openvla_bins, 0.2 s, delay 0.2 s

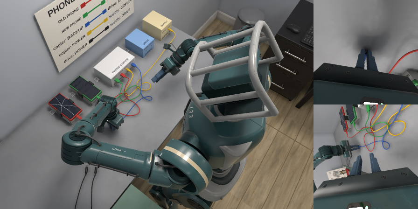R -4 -115 1192, -70 62 36, 38 -11 92, 24. L -207 105 1217, -5 52 85, -83 -50 25, 8. Base. Camera 1122, 5 -52 -85

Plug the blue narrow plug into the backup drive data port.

128 128 128 128 128 128 56 128 127 126 128 128 128 0 128 128 128
